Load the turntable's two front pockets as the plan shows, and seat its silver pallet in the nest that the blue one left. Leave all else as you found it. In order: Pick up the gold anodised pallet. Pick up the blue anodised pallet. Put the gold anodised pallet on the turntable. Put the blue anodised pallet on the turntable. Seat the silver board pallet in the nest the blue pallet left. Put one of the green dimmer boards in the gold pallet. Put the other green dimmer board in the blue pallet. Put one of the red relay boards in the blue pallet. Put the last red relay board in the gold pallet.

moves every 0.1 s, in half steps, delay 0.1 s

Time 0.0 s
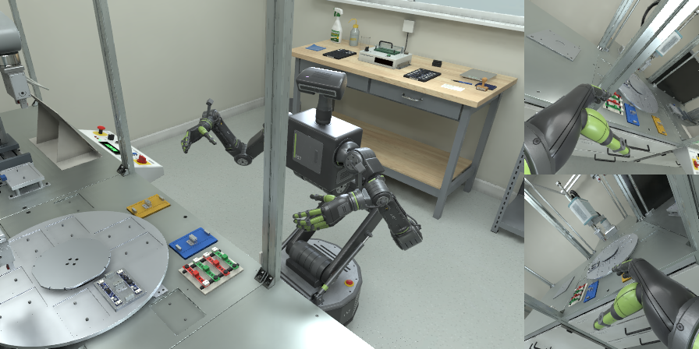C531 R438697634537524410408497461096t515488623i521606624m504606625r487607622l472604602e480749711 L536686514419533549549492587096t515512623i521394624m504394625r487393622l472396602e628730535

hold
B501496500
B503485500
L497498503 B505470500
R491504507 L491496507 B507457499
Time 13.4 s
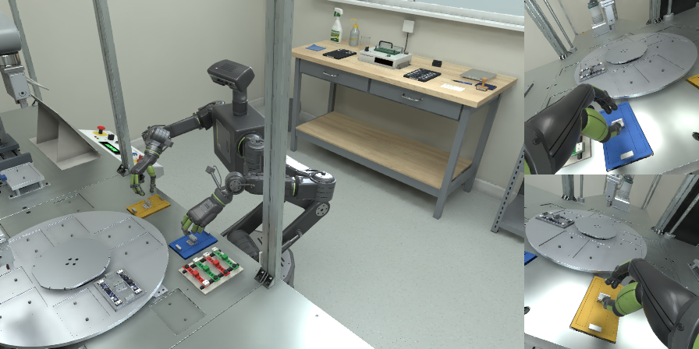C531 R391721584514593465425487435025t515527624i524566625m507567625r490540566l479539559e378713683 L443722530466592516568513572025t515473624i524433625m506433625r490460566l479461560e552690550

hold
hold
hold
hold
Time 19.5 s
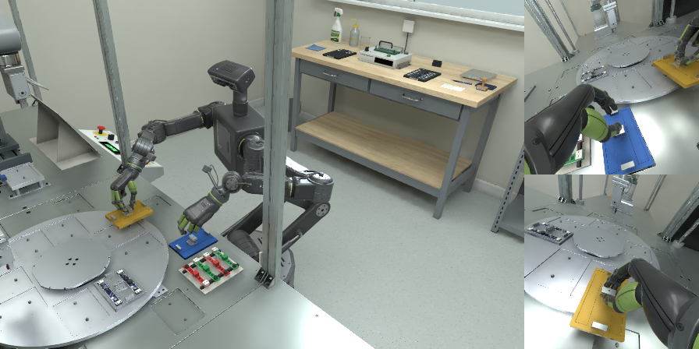C531 R381720554513593466424488436009t514534624i524557626m506558626r490542556l478541551e385696662 L441721529464592515567515573024t515473624i523433625m506434625r490460566l478461559e551689548

R485502459e533472456 L507534505498500499500
R487500466498502499500e531476462 L501530503
R487498470e530478468 L501524503
R491498478 L501518503
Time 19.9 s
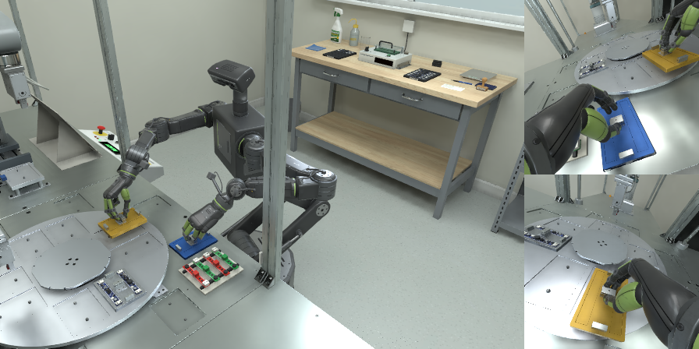C531 R377721544513593466423488437009t514534624i524557626m506558626r490542556l478541551e391689653 L443728530464592514567515573025t515473624i523433625m506433625r490460566l478461559e553689550

R495496485 L501514503
R495496490 L501508503
R498496495 L501504503
hold
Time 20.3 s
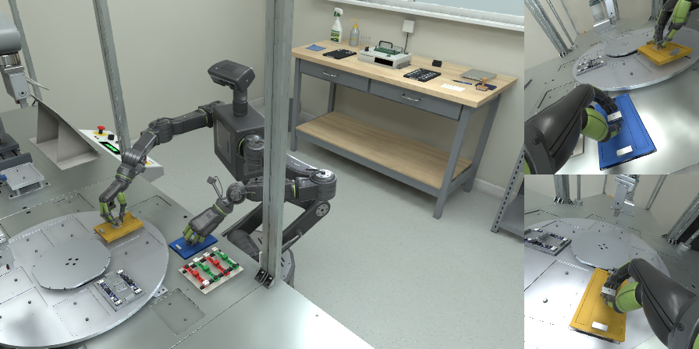C531 R376722539513593466423488437009t514534624i524557626m506558626r490542556l478541551e396688648 L443732530464592514567515573025t515473624i523433625m506433625r490460566l478461559e553689550

hold
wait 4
R503494503
hold
hold
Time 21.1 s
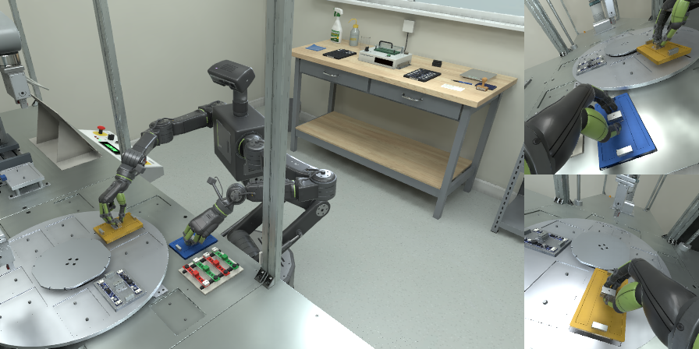C531 R376722539513593466423488437009t514534624i524557626m506558626r490542556l478541551e396688648 L443732530464592514567515573025t515473624i523433625m506433625r490460566l478461559e553689550

Lt500497500i500503500m500503500
Lt500496500i500505500m500505500
Lt500496500m500501500
Lt500497500i500505500m500500499
Lt500497500i500505500
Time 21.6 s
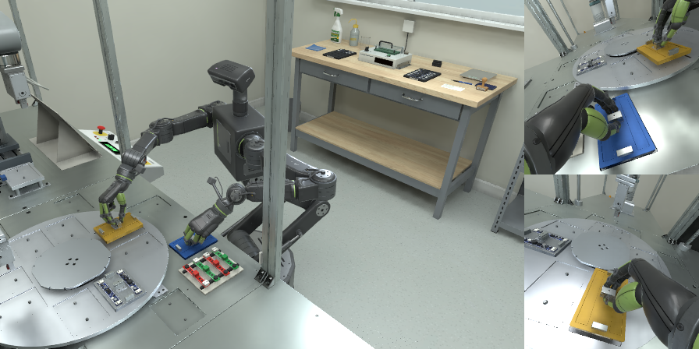C531 R376722539513593466423488437009t514534624i524557626m506558626r490542556l478541551e396688648 L443732530464592514567515573019t515469624i523438625m506434626r490460566l478461559e553689550

Rt504520493r500501499 Lt500497500i500505500
R501494504 Lt500501500i500505500
Lt500495499i500503499m500503499r500500499
Lt501486496i499507497m500507498r500500497l501500498
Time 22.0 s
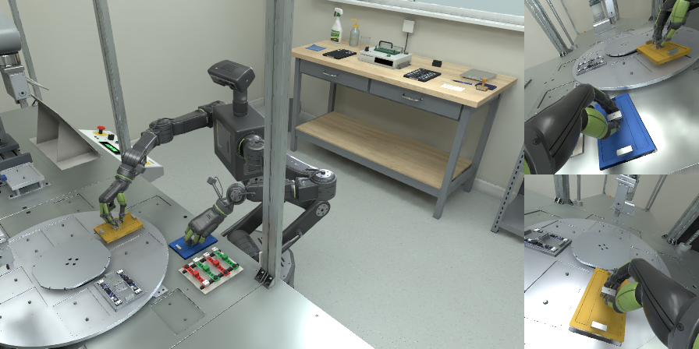C531 R376722539513593466423488437009t515534625i524557626m506558626r490543556l478541551e396688648 L443732530464592514567515573016t515469624i524442626m506433625r490460566l478461559e553689550

Lt502478492i498510495m500510496
Lm499511496r500500497l501499497
L501490504t502479492i498511496m499512496r500500497
L501482504r500500497l501500498
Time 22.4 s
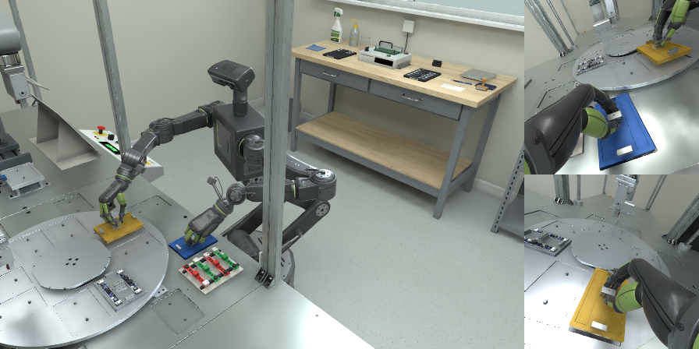C531 R376722539513593466423488437009t515534625i524557626m506558626r490543556l478541551e396688648 L443732530464592514567515573013t515466624i524442625m506433625r490460563l479460557e553689550

L501466503m500513495r500500497l500500498
L503452503501500503500r500500497l500500498
L501438503
L495430502t503479492r500499497l500499498
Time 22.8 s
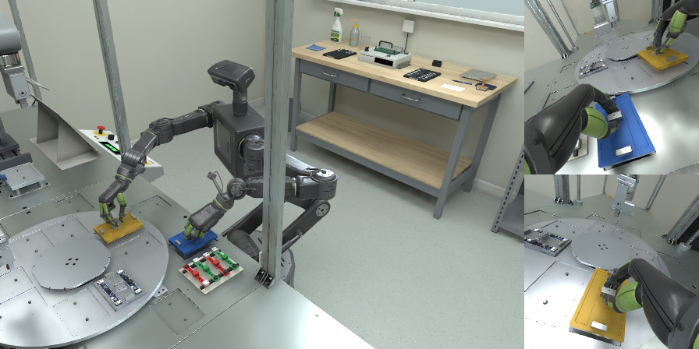C531 R376722539513593466423488437009t515534625i524557626m506558626r490543556l478541551e396688648 L444726530464592514567515573013t515466624i524443625m507434626r490460559l479460554e553688551

L480442497
L462462493
L443482486r500499499l500499499
L428496481
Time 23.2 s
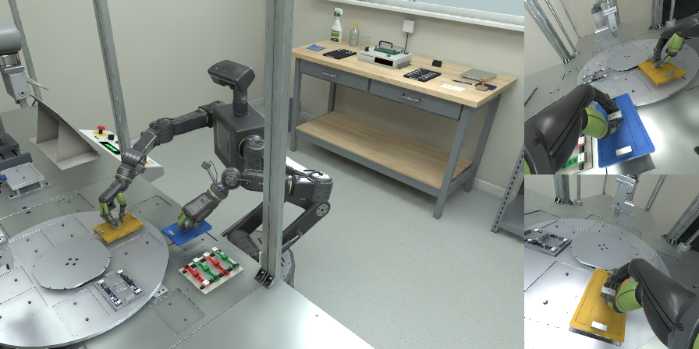C531 R376722539513593466423488437009t515534625i524557626m506558626r490543556l478541551e396688648 L438716528464592515567515573013t515466624i524443625m507434626r490459557l478459552e549688546

L415504476500500500500
L407506475r499499499l500500499
L401504473
L403504474
